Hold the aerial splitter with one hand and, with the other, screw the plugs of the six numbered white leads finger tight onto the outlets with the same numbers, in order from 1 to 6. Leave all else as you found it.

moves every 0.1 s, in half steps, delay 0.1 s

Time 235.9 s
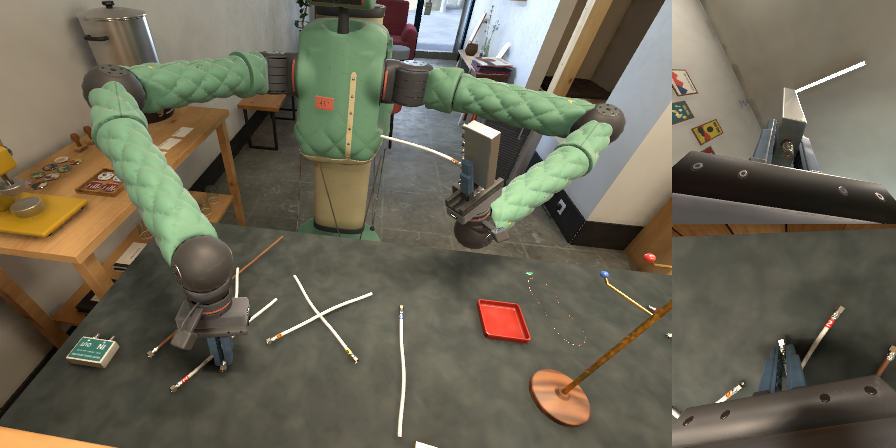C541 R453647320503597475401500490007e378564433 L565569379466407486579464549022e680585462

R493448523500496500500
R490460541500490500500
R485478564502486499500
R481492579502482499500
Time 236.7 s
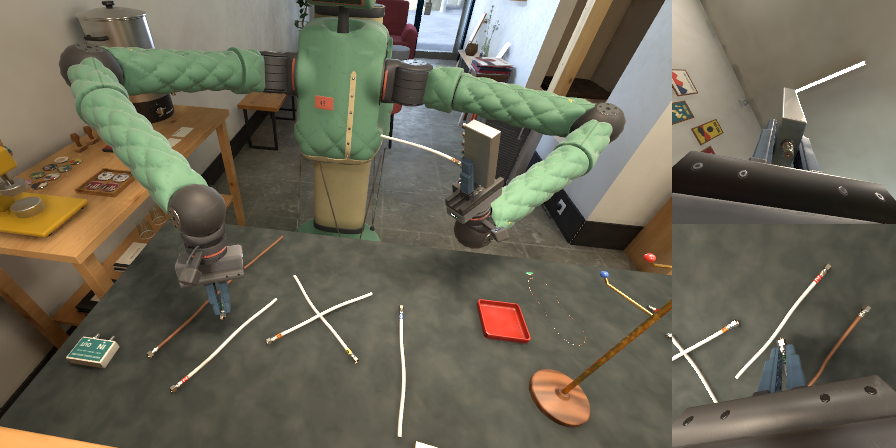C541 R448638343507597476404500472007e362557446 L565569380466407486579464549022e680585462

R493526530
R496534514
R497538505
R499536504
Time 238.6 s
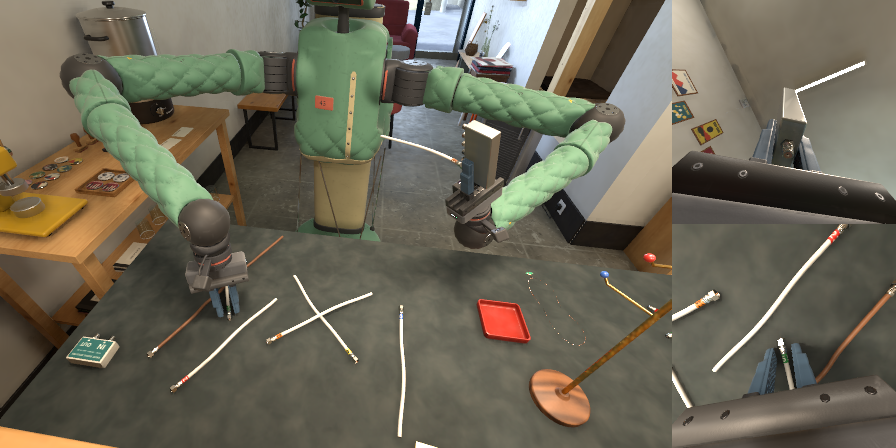C541 R447650348508597477405500468022e357562448 L565569379466407486579464549022e680585462

R493454485500516500500
R491466471500526500500
R490484463500532500500
R489494459500538500500
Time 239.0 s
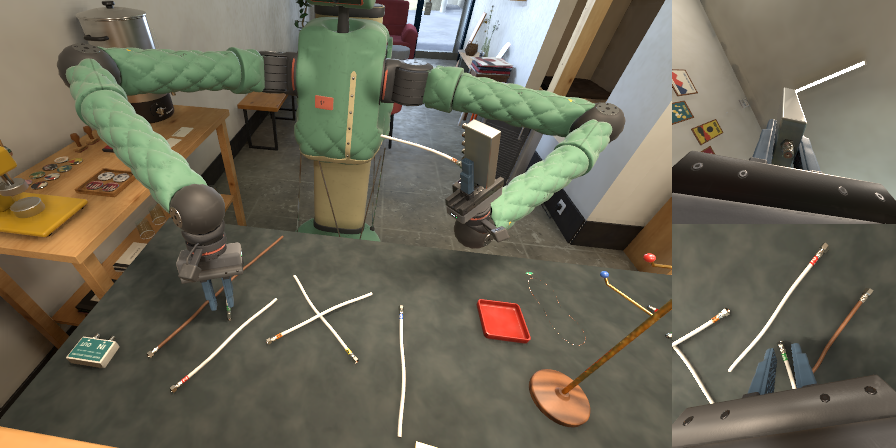C541 R447641345506597476402501478022e359558448 L566569380466407486579464549022e680585462

R489494457500540500500
R486494456500540500500
R489492457500540500500
R489494457498542501500e550498465
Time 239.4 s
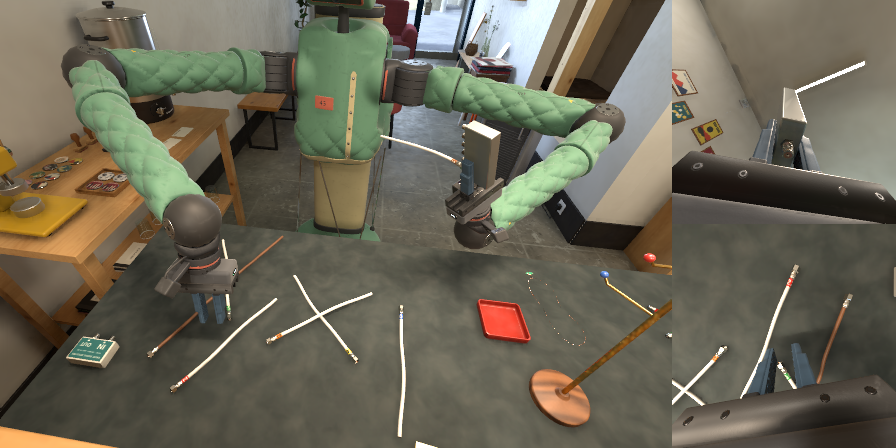C541 R444640336500597476400501505022e365557444 L565569379466407486579464549022e680585462

R489494457498540501500e550502465
R489492457500540500500
R487494458500540500500
R487496458500540500500
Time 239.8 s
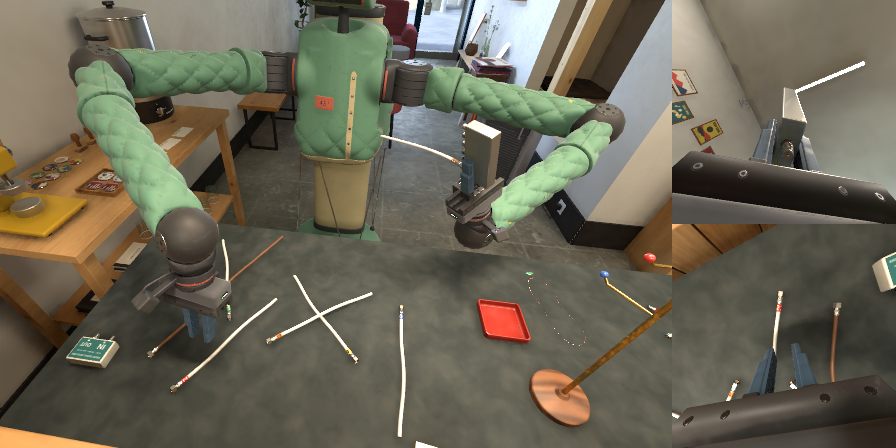C541 R442640326493597477406501534022e372556439 L565569380466407486579464549022e680585462

R487496460498538501500
R492494467498532501500
R492494475500526500500
R494494487500514500500
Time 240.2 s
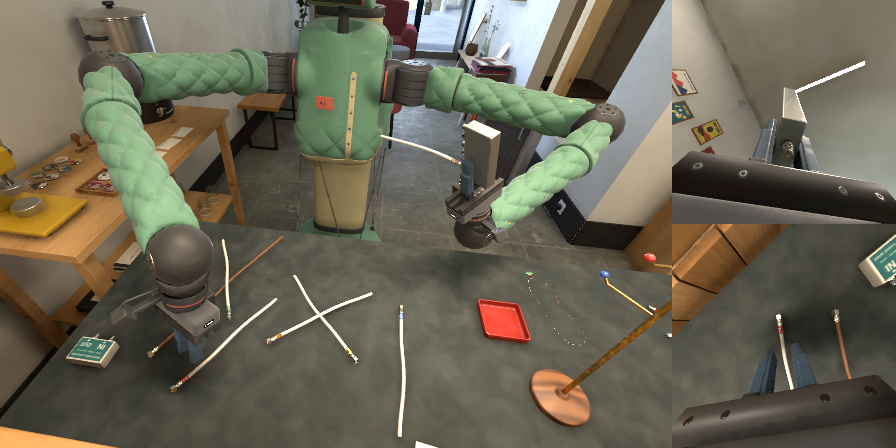C541 R440639318487597480418501557022e380557434 L565569379466407486579464549022e680585462

hold
hold
hold
hold
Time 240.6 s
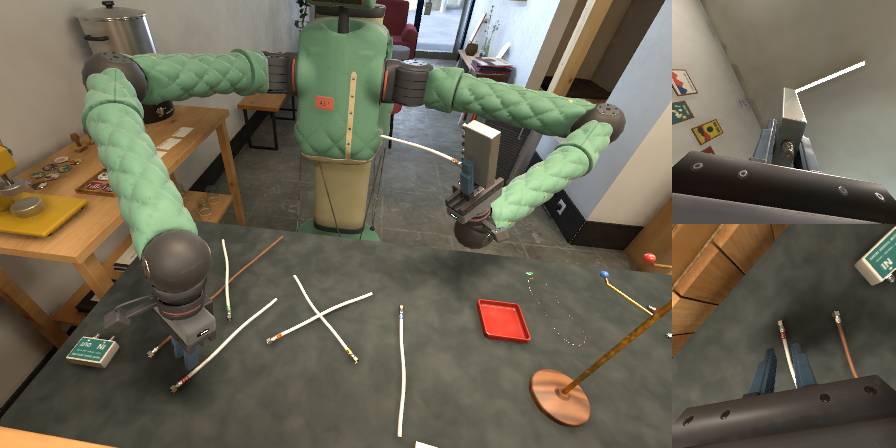C541 R440639316486597481422501562022e382557433 L565569380466407486579464549022e680585462

R494510495
R488524489
R482538483501500502500
R481542481
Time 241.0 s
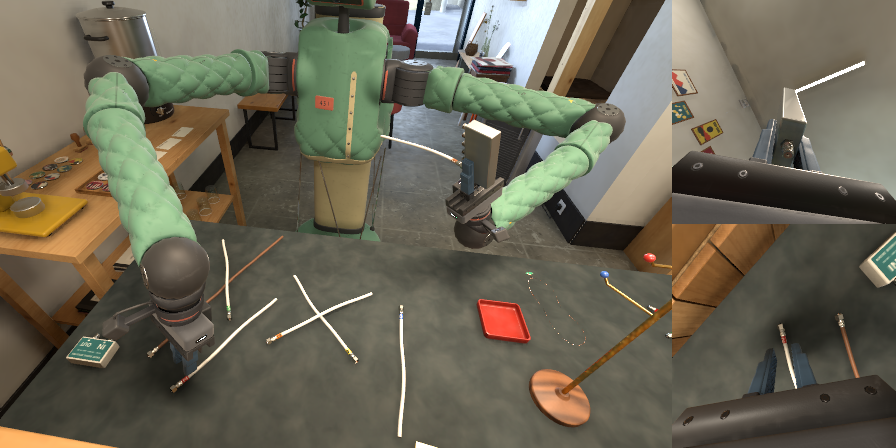C541 R439642315486597481422501562022e382559432 L565569380466407486579464549022e680585462

R487538485
R491528492
R496518499
R496510501
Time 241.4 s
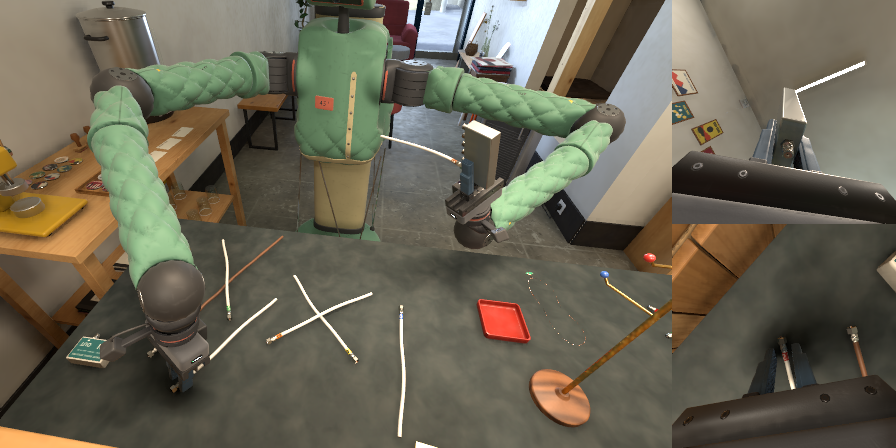C541 R436650311485597481422500562022e384564430 L565569379466407486579464549022e680585462

R499504503
R499500503
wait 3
R499500503500500500478
hold
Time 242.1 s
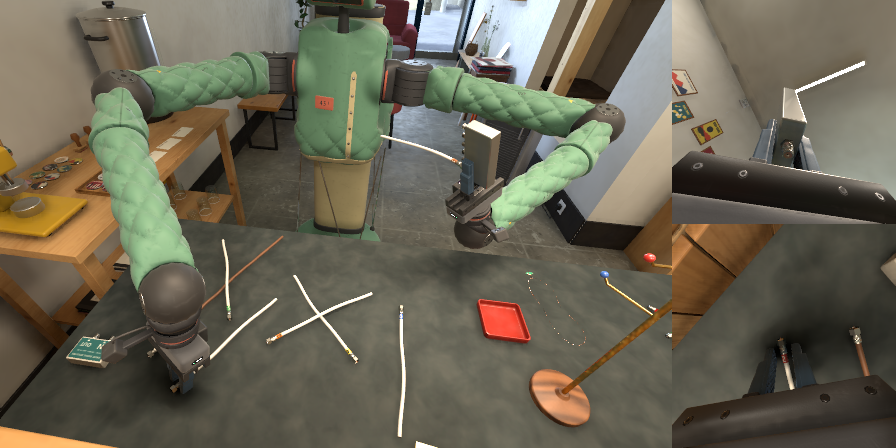C541 R436651311485597481422500562022e384565430 L565569380466407486579464549022e680585462

hold
hold
hold
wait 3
R499482503
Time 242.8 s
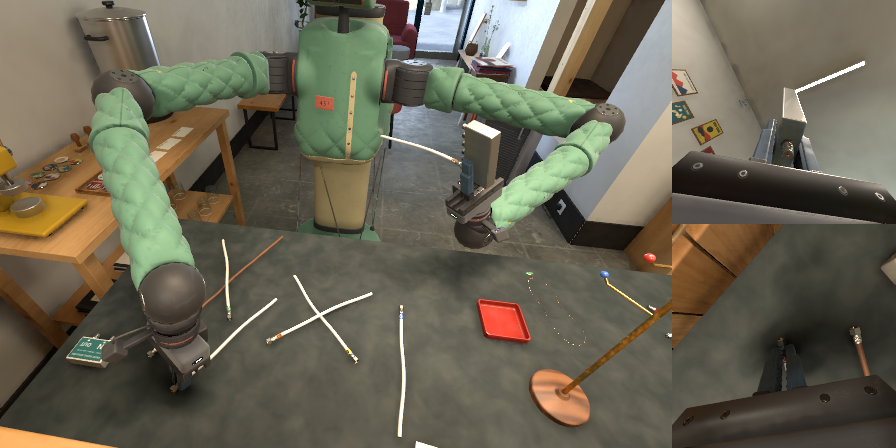C541 R436651311485597481422500562007e384565430 L565569379466407486579464549022e680585462

R499462503e517492493
R499436503e515480495
R501424504e514478498
R507418508499498498500e510480499
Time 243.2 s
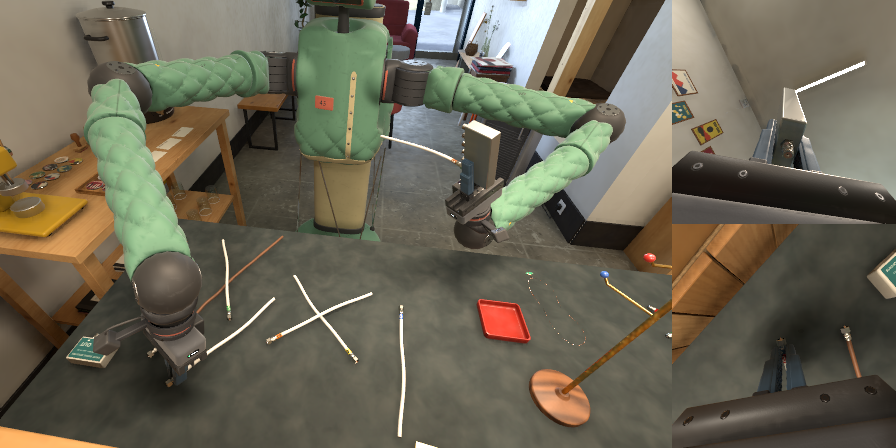C541 R436643311485597481422500562007e384561430 L565569379466407486579464549022e680585462

R515424514500496494500e505480503
R536430526500490487500
R555442541500484481500
R574446554501478477500
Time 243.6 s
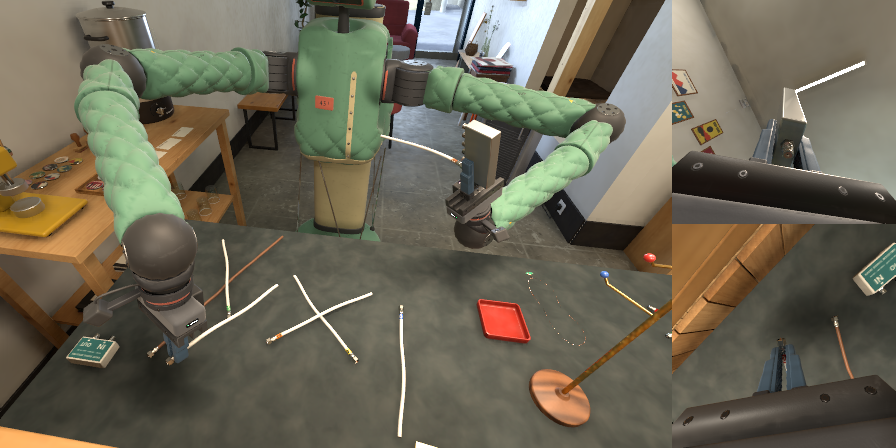C541 R440630313489597480420503560007e382554433 L565569380466407486579464549022e680585462

R581450558500474473500
R589450562499472471500
R590452564499474471500
R590450564501474470500
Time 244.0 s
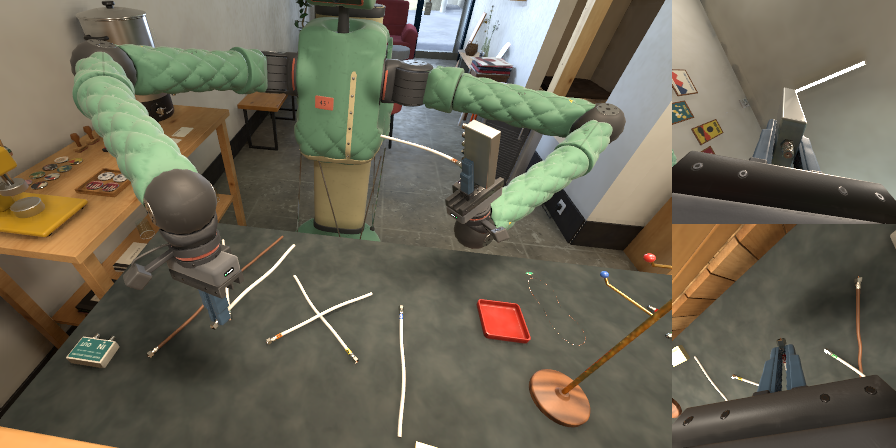C541 R458619326512597480412520543007e375553438 L565569380466407486579464549022e680585462

R591448563501472470500e494518500
R590448566499472471500
R588450565499474471500
R588450566501474470500
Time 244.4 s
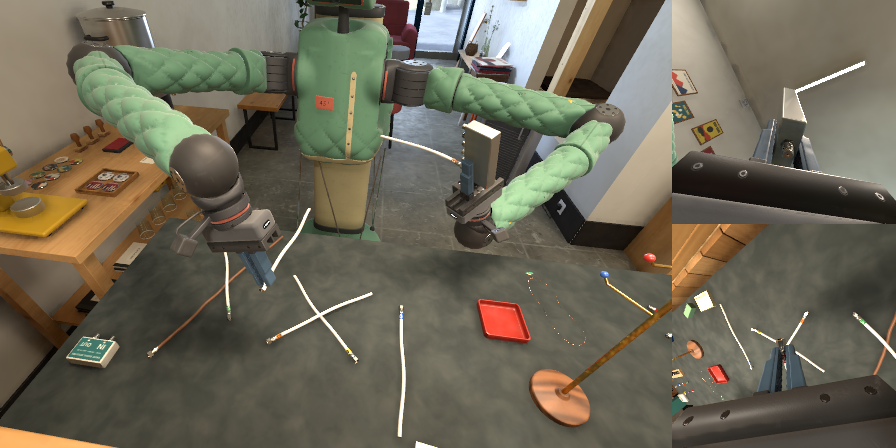C541 R477609339534593484411537526007e371554440 L565569379466407486579464549022e680585462

R590450566501472470500
R590448566499472471500
R588448566499474471500
R586448567501474470500
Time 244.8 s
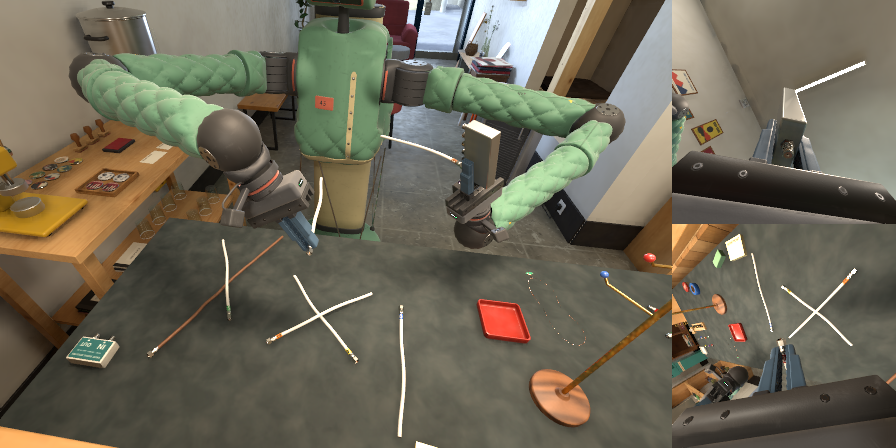C541 R493600350552585491416553512007e370559440 L565569379466407486579464549022e680585462

R586448567501472470500
R586448565501472470500
R586448565499474471500e533540473
R584446566499474471500
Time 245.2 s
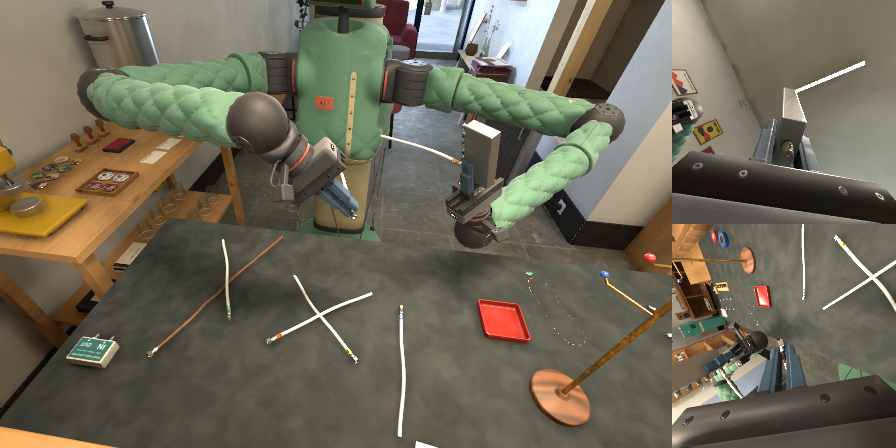C541 R513589365570571504429570495007e372566437 L565569379466407486579464549022e680585462

R585446570499474471500
R582446568501474470500
R582446568501474470500
R581452563500476473500
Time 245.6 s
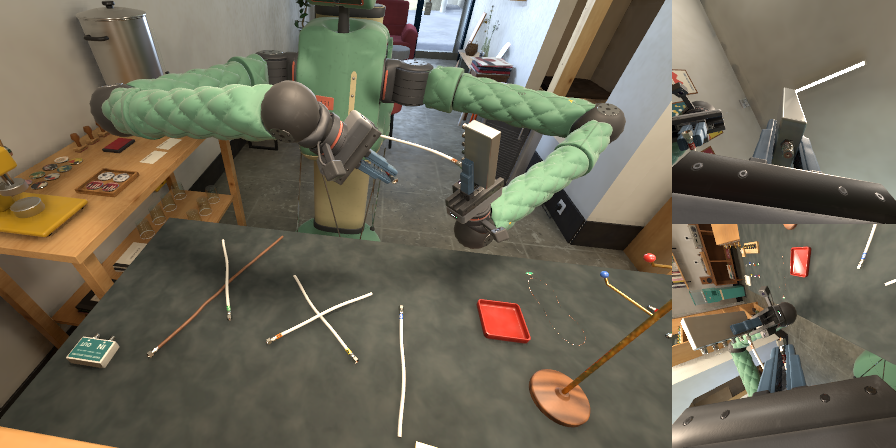C541 R531578378581556518447583483007e379573432 L565569380466407486579464549022e680585462

R579460559499478477500
R579472550499484484500
R575486539501492489500
R577500530
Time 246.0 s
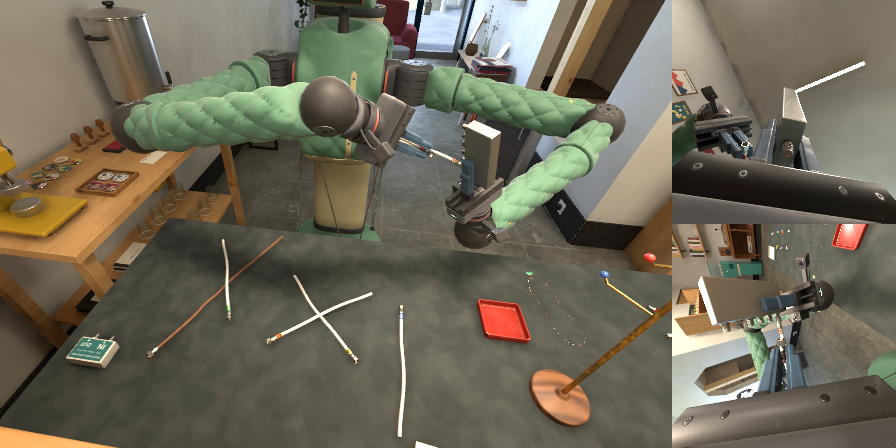C541 R548571389585545529461589476007e390580426 L565569379466407486579464549022e680585462

R572506521
R558506517
R545504515
R524500509
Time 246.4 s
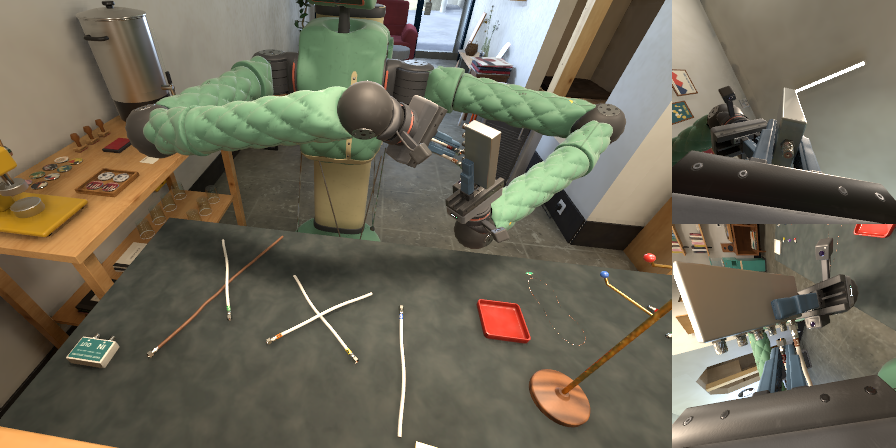C541 R562573393585543530463590477007e400580422 L566569379466407486579464549022e680585462

hold
hold
R497496503
hold
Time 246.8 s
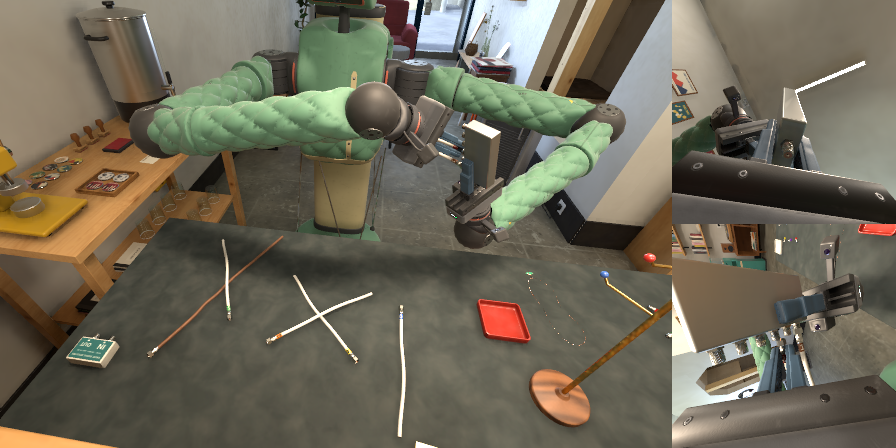C541 R564573393585543529463590476007e402580421 L565569380466407486579464549022e680585462

hold
hold
hold
hold
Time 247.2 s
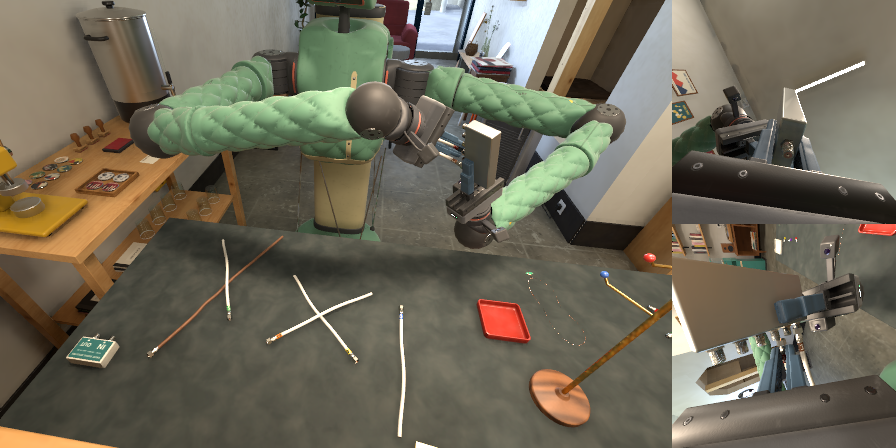C541 R564573393585543529463590476007e403580421 L566569380466407486579464549022e680585462

hold
R492498501500498500500
R486502496
R483504493500496500500
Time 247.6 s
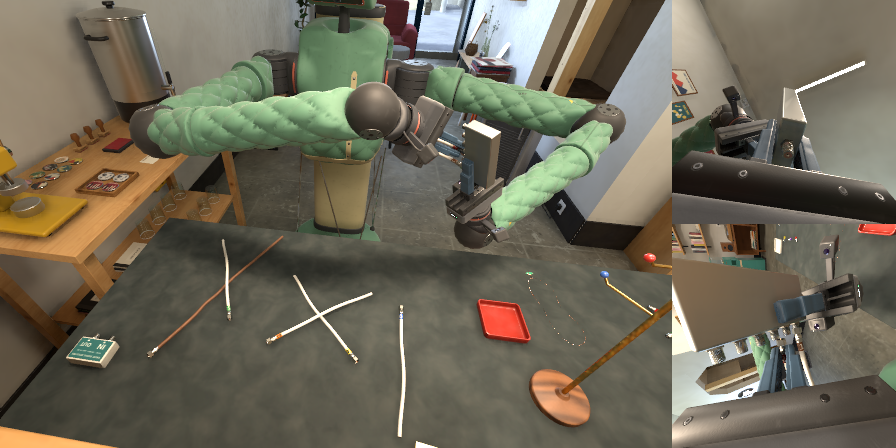C541 R563573393585543530463590476007e402580421 L565569380466407486579464549022e680585462

R484504495
hold
R496498501
R499496503
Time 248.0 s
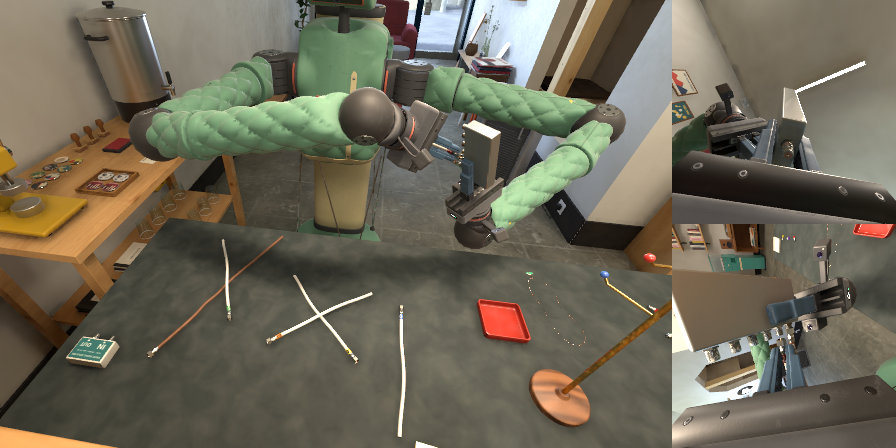C541 R561574392585543531463590476007e401582421 L565569379466407486579464549022e680585462

hold
hold
hold
hold
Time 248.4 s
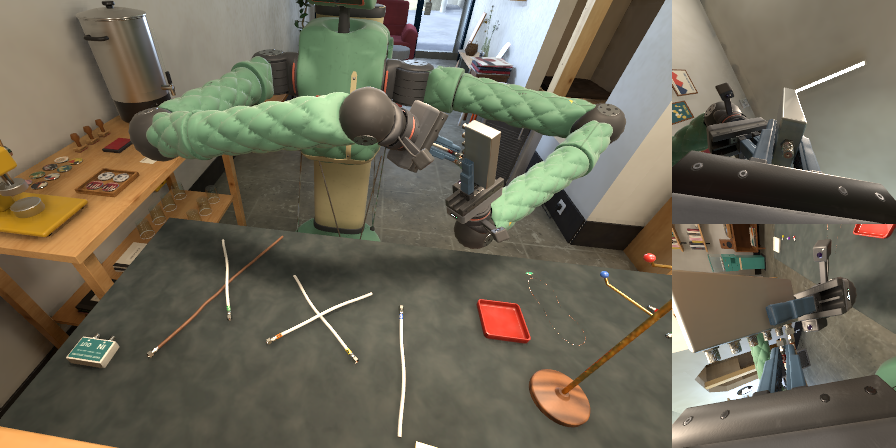C541 R561574391585543531463590476007e401582421 L565569379466407486579464549022e680585462

hold
hold
hold
hold
